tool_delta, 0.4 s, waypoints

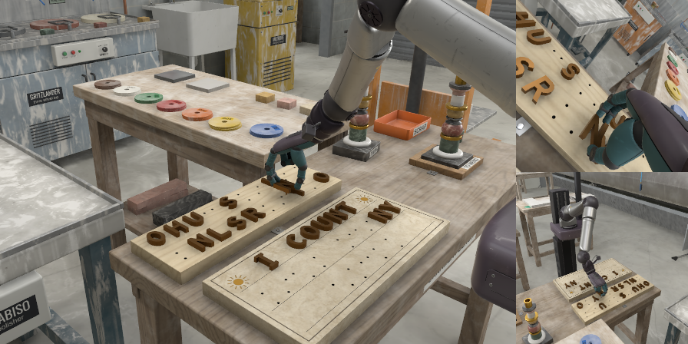R 72 528 1070, 0 100 0, -88 0 48, 42, tips 15 17 124, 24 75 125, 6 72 125, -10 40 58, -21 41 53. Base. Camera 601, 0 43 90, 100 -1 0

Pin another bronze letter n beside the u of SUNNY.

R512393500500500500485t501512498i499494499m500493498r500501498l500501498 B500500500
